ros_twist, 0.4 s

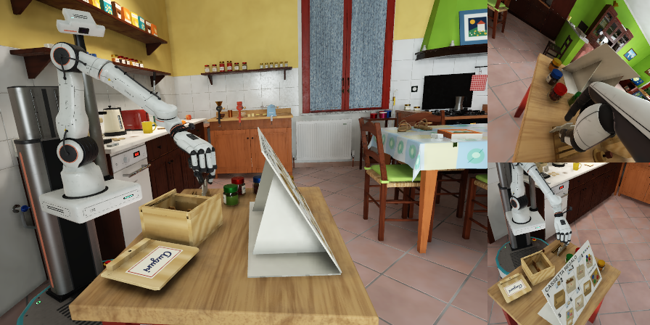R 552 194 829, 9 -2 -100, 99 -4 9, 8, tips 21 45 177, 22 88 179, 9 61 105, -14 58 93, -30 55 84. Base. Camera 1223 -592 1122, -52 82 -23, 85 52 -6

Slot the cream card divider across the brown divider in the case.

twist: {linear: {x: 0.003, y: -0.002, z: -0.001}, angular: {x: 0.01, y: 0.04, z: 0.58}}
gripper: {position: 0.008}
thumb: {thumb_x: 0.000, thumb_y: 0.000, thumb_z: 0.000}
index: {index_x: 0.000, index_y: 0.000, index_z: 0.000}
middle: {middle_x: 0.000, middle_y: 0.000, middle_z: 0.000}
ring: {ring_x: 0.000, ring_y: -0.003, ring_z: 0.004}
little: {little_x: 0.000, little_y: 0.000, little_z: 0.000}
cmd_vel: {linear: {x: 0.000, y: 0.000}, angular: {z: 0.000}}
